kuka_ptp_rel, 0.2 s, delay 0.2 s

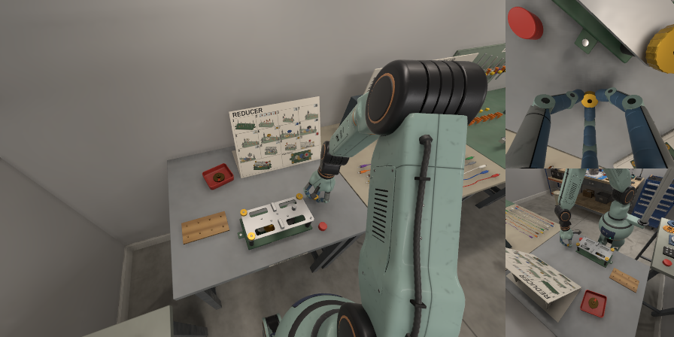R joints 17 37 112 2 27 -34, 437 -137 28, 0 0 -100, 97 26 0, 19, tips 0 -18 146, 16 9 146, -14 8 146. Torso joints 316. Base. Camera 45 197 715, 65 -11 -76, -17 -99 0

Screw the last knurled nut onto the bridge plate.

PTP_REL {A1 0.01, A2 -0.54, A3 0.23, A4 -0.09, A5 0.28, A6 -5.16}
GRIP(4.6)
